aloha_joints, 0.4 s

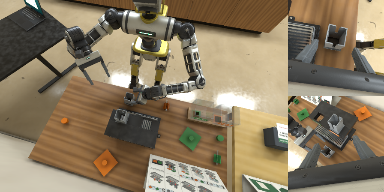R joints 65 39 -24 117 77 -99 14, 461 -144 379, 50 50 -71, 71 -70 0, 78. L joints 53 31 -56 103 84 -75 -35, 421 8 146, -4 -63 -78, -100 6 0, 82. Torso joints 367. Base. Camera 719 152 933, -37 -10 -92, -26 97 -1
[0.924, 0.550, -0.976, 1.802, 1.460, -1.316, -0.609, 0.74, 1.135, 0.680, -0.418, 2.040, 1.346, -1.731, 0.239, 0.71, 0.367, 0.000, 0.000, 0.000]

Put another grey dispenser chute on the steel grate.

[0.897, 0.499, -1.013, 1.762, 1.404, -1.275, -0.615, 0.74, 1.135, 0.679, -0.418, 2.040, 1.347, -1.731, 0.239, 0.71, 0.367, 0.000, 0.000, 0.000]
